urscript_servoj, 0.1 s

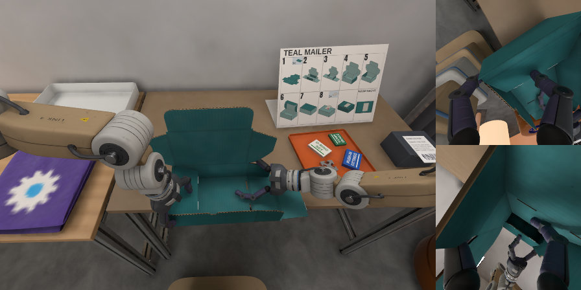R joints 64 36 -122 80 22 17 -58, 437 -83 39, 32 87 -38, -85 8 -53, 82, tips 0 -50 146, 0 49 147. L joints 84 16 -102 112 -71 -21 -23, 333 93 65, 15 -15 -98, 88 -42 20, 79, tips 0 48 146, 0 -47 147. Torso joints 533. Base. Head -1 49. Camera 96 -4 599, 65 -1 -76, -2 -100 0
servoj([1.1090, 0.6211, -2.1318, 1.3980, 0.3846, 0.2943, -1.0209]) # right
rq_move(89) # right
set_thumb([0.000, -0.050, 0.146]) # right
set_index([0.000, 0.049, 0.147]) # right
servoj([1.4594, 0.2806, -1.7772, 1.9538, -1.2472, -0.3683, -0.3943]) # left
rq_move(96) # left
set_thumb([0.000, 0.048, 0.146]) # left
set_index([0.000, -0.047, 0.147]) # left
set_torso([0.533])
set_base([0.000, 0.000, 0.0000])
set_head([-0.0222, 0.8613])

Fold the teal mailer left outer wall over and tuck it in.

servoj([1.1035, 0.6183, -2.1439, 1.3993, 0.3850, 0.2685, -1.0516]) # right
rq_move(61) # right
set_thumb([0.000, -0.049, 0.147]) # right
set_index([0.000, 0.063, 0.145]) # right
servoj([1.5932, 0.1468, -1.9465, 1.9552, -1.2370, -0.3215, -0.4676]) # left
rq_move(73) # left
set_thumb([0.000, 0.052, 0.146]) # left
set_index([0.000, -0.051, 0.146]) # left
set_torso([0.532])
set_base([0.000, 0.000, -0.0002])
